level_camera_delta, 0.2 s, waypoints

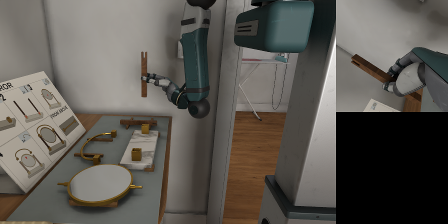R -83 156 846, -96 -29 -2, 0 -6 100, 9, tips 15 35 124, 21 59 125, 4 59 125. Base. Camera 417, 1 33 95, 100 -2 0

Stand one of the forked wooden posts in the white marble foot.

R499556500500500499491t500514495i500490496m500493497
